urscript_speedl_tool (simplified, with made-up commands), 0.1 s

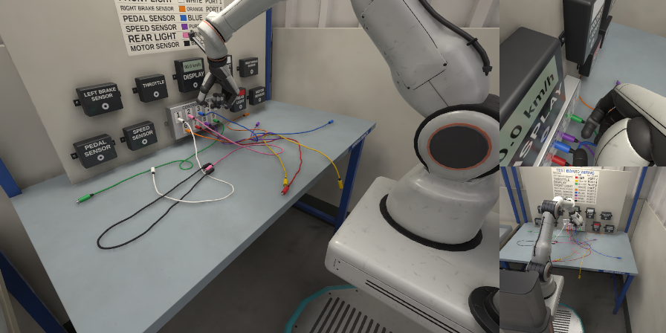R -169 293 927, -51 86 -4, 59 38 71, 8, tips 25 46 155, 25 88 157, 9 61 105, -14 57 94, -30 55 85. Base. Camera 422, -1 52 86, 100 2 0

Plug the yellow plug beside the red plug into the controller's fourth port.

speedl(in_tool([-0.112, -0.019, -0.066, -0.29, -0.17, -0.78]), a=5)
rq_move(235)
set_thumb([0.000, 0.000, 0.000])
set_index([0.000, 0.000, 0.000])
set_middle([0.000, 0.000, 0.000])
set_ring([0.000, 0.000, 0.000])
set_little([0.000, 0.000, 0.000])
set_base([0.000, 0.000, 0.00])
